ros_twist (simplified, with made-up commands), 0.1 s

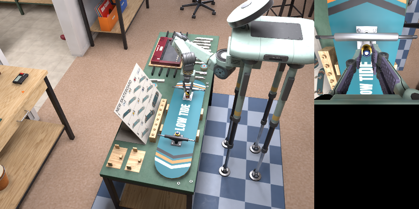R 434 189 131, 0 0 -100, -100 1 0, 22. Base. Camera 241 1451 1346, 21 -66 -72, -97 -24 -7

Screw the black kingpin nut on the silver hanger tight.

twist: {linear: {x: 0.003, y: -0.006, z: -0.005}, angular: {x: 0.00, y: 0.00, z: -1.76}}
gripper: {position: 0.011}
cmd_vel: {linear: {x: 0.000, y: 0.000}, angular: {z: 0.00}}
